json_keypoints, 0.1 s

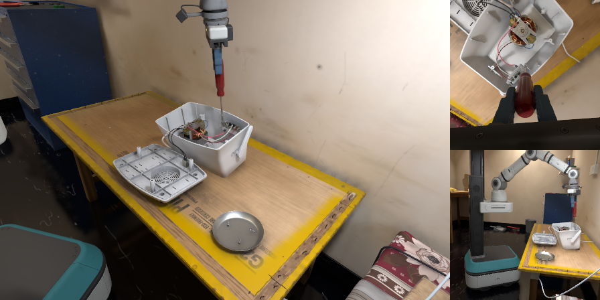R 507 -514 324, 11 -5 -99, 92 39 8, 25. Base. Camera -262 -711 528, 83 18 -52, 23 -97 4
{"arm": {"points": [493.5, -507.6, 442.9, 486.2, -522.7, 321.9, 527.9, -505.0, 325.7]}, "base": [0.0, 0.0, 0.000]}

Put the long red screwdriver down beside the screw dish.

{"arm": {"points": [489.5, -509.1, 454.9, 494.0, -518.9, 334.9, 512.7, -511.0, 336.7]}, "base": [0.2, 0.0, 0.000]}
